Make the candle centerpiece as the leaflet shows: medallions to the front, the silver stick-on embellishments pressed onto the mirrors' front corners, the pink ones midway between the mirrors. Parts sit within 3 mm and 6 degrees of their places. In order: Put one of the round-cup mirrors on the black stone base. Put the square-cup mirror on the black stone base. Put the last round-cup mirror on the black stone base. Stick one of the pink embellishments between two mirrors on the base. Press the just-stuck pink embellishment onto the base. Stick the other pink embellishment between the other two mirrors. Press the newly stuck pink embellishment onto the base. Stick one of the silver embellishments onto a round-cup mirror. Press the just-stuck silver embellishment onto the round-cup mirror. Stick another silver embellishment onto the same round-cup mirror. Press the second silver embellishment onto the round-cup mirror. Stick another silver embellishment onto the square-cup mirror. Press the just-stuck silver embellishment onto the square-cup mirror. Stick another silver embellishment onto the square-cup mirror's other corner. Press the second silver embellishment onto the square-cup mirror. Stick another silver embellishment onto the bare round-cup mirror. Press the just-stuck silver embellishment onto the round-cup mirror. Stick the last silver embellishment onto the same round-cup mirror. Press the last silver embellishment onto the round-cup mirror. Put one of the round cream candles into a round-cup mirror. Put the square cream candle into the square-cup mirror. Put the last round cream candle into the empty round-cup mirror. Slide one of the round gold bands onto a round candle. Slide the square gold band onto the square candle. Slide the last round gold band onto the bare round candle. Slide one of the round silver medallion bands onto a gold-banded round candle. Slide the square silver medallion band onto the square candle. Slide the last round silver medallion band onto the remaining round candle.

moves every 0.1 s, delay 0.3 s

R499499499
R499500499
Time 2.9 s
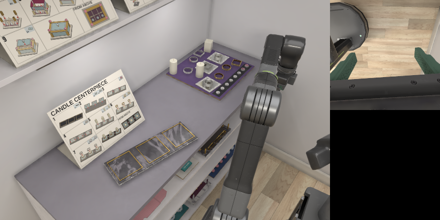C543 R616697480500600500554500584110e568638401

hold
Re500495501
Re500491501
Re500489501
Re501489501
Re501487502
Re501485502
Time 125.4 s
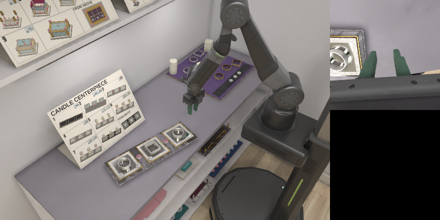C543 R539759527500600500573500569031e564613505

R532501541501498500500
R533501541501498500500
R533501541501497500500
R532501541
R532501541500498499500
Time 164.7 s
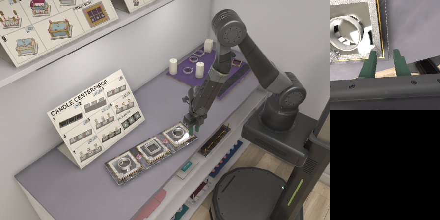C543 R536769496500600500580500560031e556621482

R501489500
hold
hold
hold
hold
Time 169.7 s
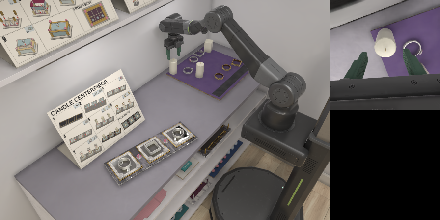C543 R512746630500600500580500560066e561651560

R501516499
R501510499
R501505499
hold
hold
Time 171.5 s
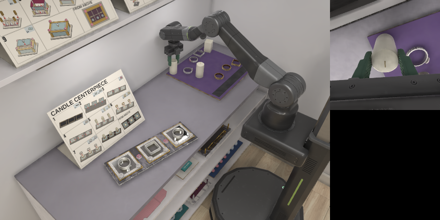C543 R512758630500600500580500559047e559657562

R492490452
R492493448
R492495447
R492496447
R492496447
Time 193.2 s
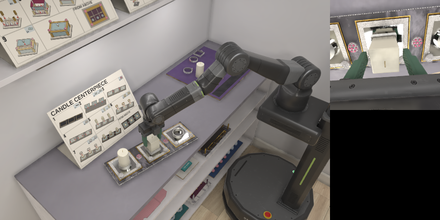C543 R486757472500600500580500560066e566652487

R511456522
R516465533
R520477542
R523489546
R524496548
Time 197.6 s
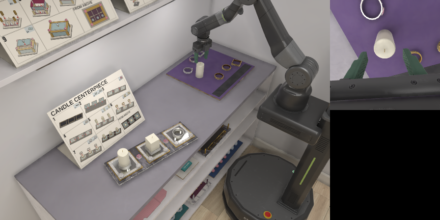C543 R553746621500600500580500560066e595622570

R500521499
R501516499
R501511499
R501505499
hold
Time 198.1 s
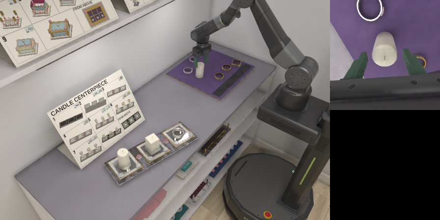C543 R553755621500600500580500560066e591627572

hold
R501499500500500500471
hold
hold
hold
hold
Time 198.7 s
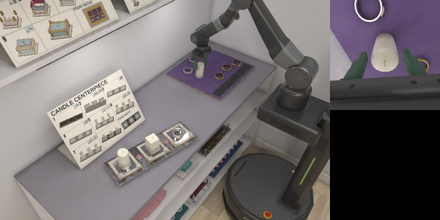C543 R553758621500600500580500560066e590629573

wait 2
R500499499
R500493498
R500483497
R497476488
R493475472
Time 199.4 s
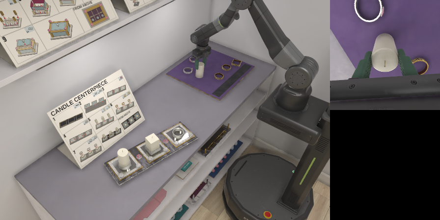C543 R553758621500600500580500560047e590629573

R488480458
R486487451
R485492449
R485495449
R486497449
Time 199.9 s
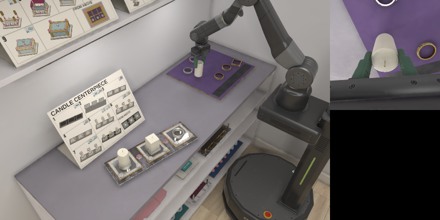C543 R548747604500600501580499560047e593619560

R486497449
R486497449
R486498449
R486498449
R486497449
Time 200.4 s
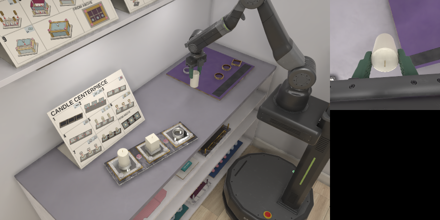C543 R540745575500600501580499560047e590615543

R486497449
R486497449
R486497450
R486498450
R486498449
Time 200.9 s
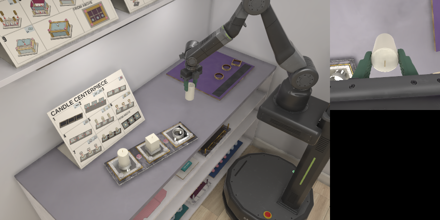C543 R532744547500600501580499560047e588615527

R486497449
R486497449
R486498450
R486499451
R487500453
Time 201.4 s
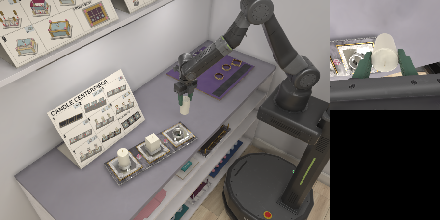C543 R523744518500600501580499560047e586617512

R490503461
R494507475
R498508489
R499503497
hold
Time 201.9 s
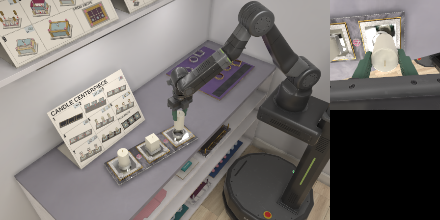C543 R517745496500600501580499560047e584621501

R501499500
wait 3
R502499501
hold
R502498501
hold
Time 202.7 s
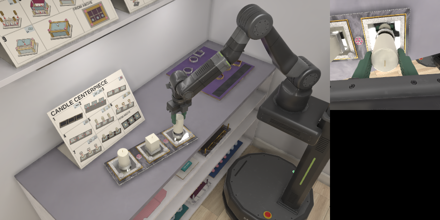C543 R517747495500600500580500560047e583623499

hold
R501506501
R500513501
R500515501
R501513500
R502511501
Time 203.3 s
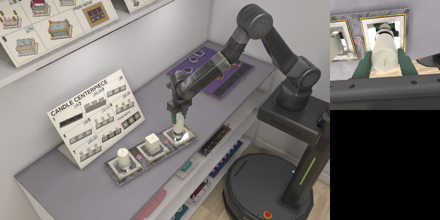C543 R517749495500600500580500560047e581625499

R501507501
R501502501
hold
hold
R501500501500500500519
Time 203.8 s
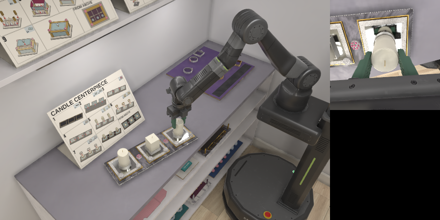C543 R517755495500600500580500560047e579627498

hold
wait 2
R501500500
hold
R501494500
R501484500
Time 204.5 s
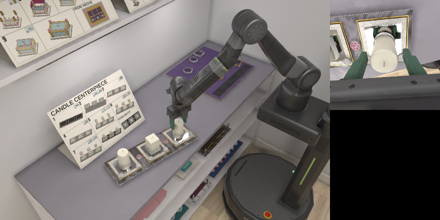C543 R517755495500600500580500560066e579628498

R502471501
R503460503
R507456511
R513459521
R519469532
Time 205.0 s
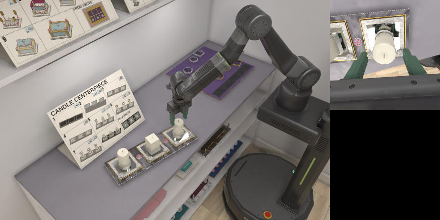C543 R517746495500600500580500560066e582624499

R524483540
R526495543
R526504544
R526508544
R526509545
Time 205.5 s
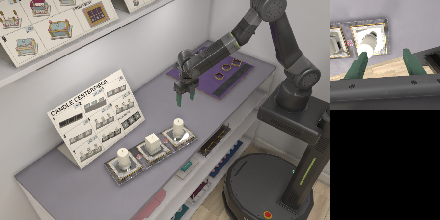C543 R527730514500600500580500560066e596609511

R526510545
R526511544
R526510543
R526510544
R526510544
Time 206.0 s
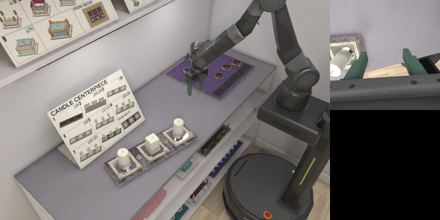C543 R541736539500600499580500560066e599607523

R527510544
R526510544
R526510544
R526510544
R526510544
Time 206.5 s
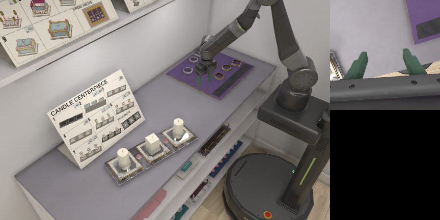C543 R553741561500600499580500560066e600607534

R526511543
R526511543
R526510544
R526510544
R526510543
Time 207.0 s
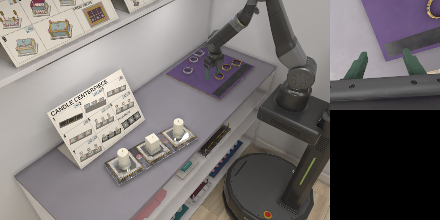C543 R569748588500600499580500560066e601610553

R526510543
R526510544
R525510543
R525510543
R526511543
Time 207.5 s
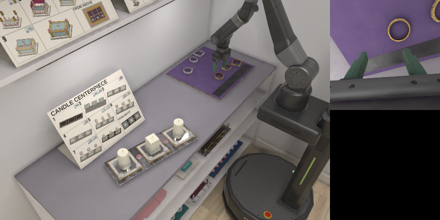C543 R583754613500600499580500560066e605616571

R525512542
R523512539
R519513531
R512514519
R505511508
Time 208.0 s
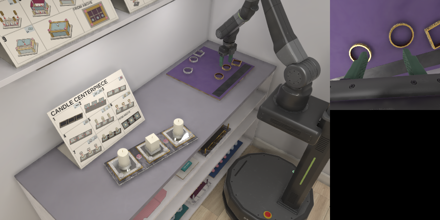C543 R595760634500600499580500560066e610623585

R501504502
hold
hold
hold
hold
